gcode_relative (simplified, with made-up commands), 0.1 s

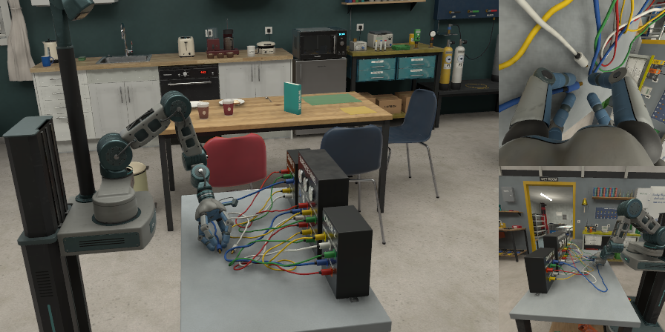R 387 -18 33, 19 -74 -64, -58 -61 54, 36, tips 0 -28 157, 28 0 157, 0 28 157, -31 0 159. Base. Camera 348 -1524 862, 9 93 -35, 99 -11 -3

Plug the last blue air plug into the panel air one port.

G91 G1 X0.0 Y0.0 Z0.0 A0.0 B0.0 C0.0 S36.3
